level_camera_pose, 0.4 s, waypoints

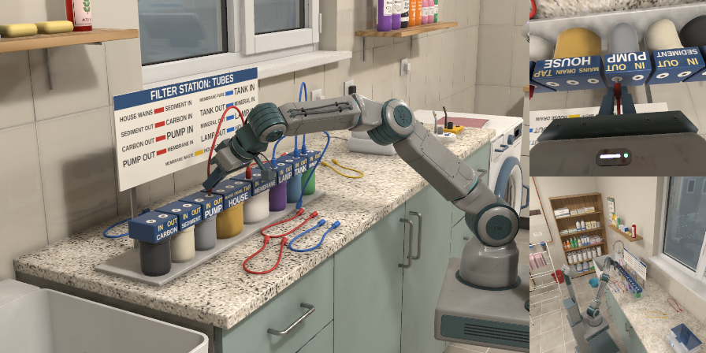R -136 455 1623, -61 71 37, -51 0 -86, 13. Base. Camera 1523, -1 26 96, 100 2 0
R466614656439571537449500414013 B500500500

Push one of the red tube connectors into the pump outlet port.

R466619656440571537449501414000
